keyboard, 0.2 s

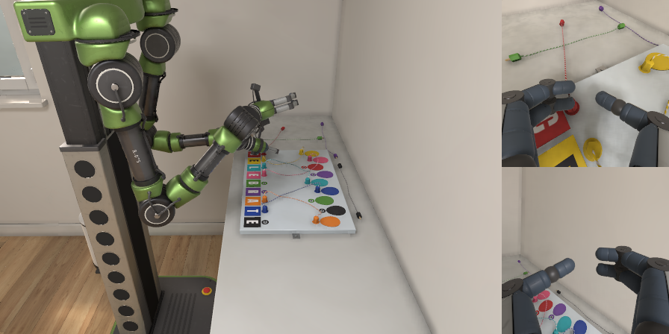R 117 382 1104, 84 -14 53, 47 -32 -82, 25, tips 0 -22 129, 12 21 130, -12 21 131. L 60 718 1423, 45 50 74, 83 7 -55, 25, tips 0 21 129, 12 -21 131, -12 -20 129. Base. Camera 1629, -1 50 87, 100 3 0

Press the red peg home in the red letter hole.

L> z3 middle 0 -1 0
